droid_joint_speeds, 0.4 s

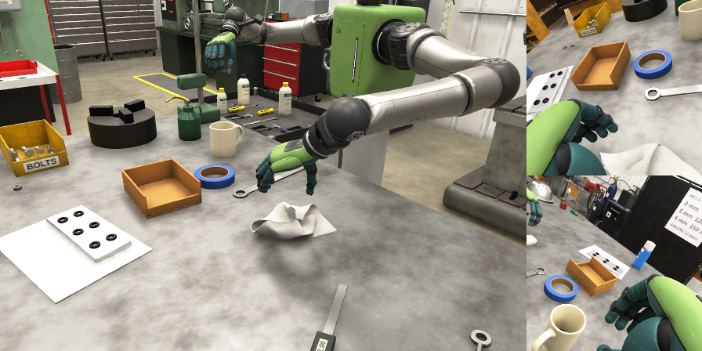R joints 71 63 -60 124 85 -49 20, 477 -119 1136, 8 37 -93, 70 64 32, 25, tips 15 27 124, 21 66 125, 4 67 126, -13 67 121, -28 70 110. L joints 70 81 -75 81 128 -66 -46, 493 468 1012, -14 -25 -96, -77 64 -6, 72, tips 15 -4 125, 21 -90 126, 4 -93 125, -13 -94 122, -27 -95 107. Camera 799 1168 1398, -30 -85 -43, -94 33 1

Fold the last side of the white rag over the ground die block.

[0.00, 0.00, 0.00, 0.00, 0.00, 0.00, 0.00, 0.74, 0.000, 0.000, 0.000, 0.000, 0.000, 0.000, 0.000, 0.000, 0.000, 0.000, 0.000, 0.000, 0.000, 0.000, 0.000, -0.04, 0.30, -0.03, 0.48, -0.35, 0.45, 0.55, 0.59, 0.000, -0.033, 0.001, 0.000, 0.037, -0.001, 0.000, 0.041, 0.000, 0.000, 0.038, 0.000, 0.000, 0.044, 0.004]
